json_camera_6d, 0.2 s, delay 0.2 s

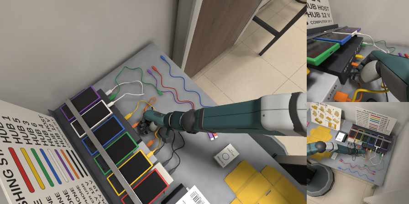R -42 116 680, -45 64 63, -60 -73 31, 0, tips 15 35 125, 17 56 127, 6 44 65. Base. Camera 719, -5 -31 -95
{"arm": {"position": [-0.042, 0.116, 0.680], "rotation": [-0.660, 0.238, -0.712, -0.602, -0.735, 0.312], "gripper": 0.000, "thumb": [0.015, 0.035, 0.125], "index": [0.017, 0.056, 0.127], "middle": [0.006, 0.044, 0.065]}, "base": [0.000, 0.000, 0.000]}

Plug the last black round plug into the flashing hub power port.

{"arm": {"position": [-0.042, 0.116, 0.681], "rotation": [-0.678, 0.054, -0.733, -0.504, -0.760, 0.410], "gripper": 0.000, "thumb": [0.016, 0.044, 0.122], "index": [0.017, 0.046, 0.124], "middle": [0.006, 0.044, 0.065]}, "base": [0.000, 0.000, 0.000]}
